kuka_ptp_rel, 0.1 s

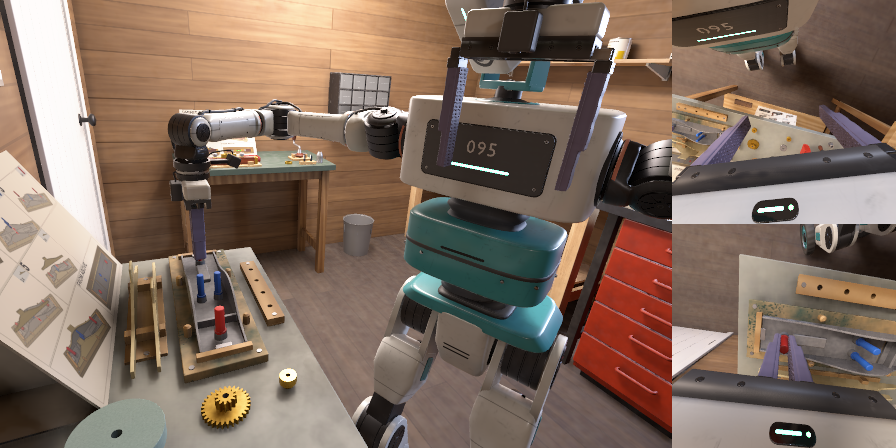R joints 66 86 -66 104 89 -91 42, 381 -479 53, 0 0 -100, 41 91 0, 13. L joints 142 27 -94 104 140 -98 79, 295 75 336, 0 0 -100, 0 100 0, 128. Torso joints 333. Base. Camera 762 204 422, -73 -58 -36, -64 76 6

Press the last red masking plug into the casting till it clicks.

R: PTP_REL {A1 -0.64, A2 -0.19, A3 -0.43, A4 -0.40, A5 -0.28, A6 0.97, A7 -0.21}
R: GRIP(0.0)
L: PTP_REL {A1 -0.11, A2 -0.28, A3 -0.08, A4 -0.30, A5 -0.07, A6 -0.02, A7 -0.08}
